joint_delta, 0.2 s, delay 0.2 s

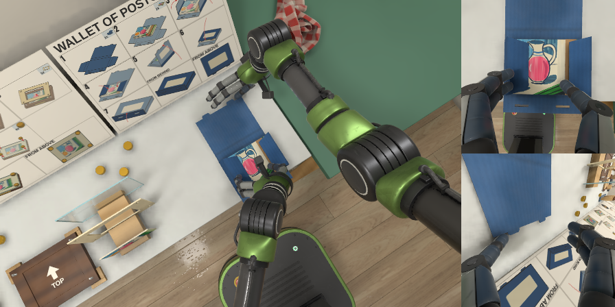R joints 0 38 39 5 -76 -93, 675 -114 58, 0 70 -71, -5 71 70, 96, tips 0 -58 146, 12 55 147, -12 56 147. L joints -41 -2 93 20 -51 110, 456 -81 34, 45 3 -89, -5 -100 -6, 74, tips 0 44 146, 12 -46 147, -12 -48 146. Torso joints 705. Base. Camera 386 35 944, 17 -9 -98, -50 -87 0

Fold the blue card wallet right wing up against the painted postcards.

R501449662501385510499t500501500i500500500m500500500 L502500496507505493507t500505500i500497500m500499501 B500500500
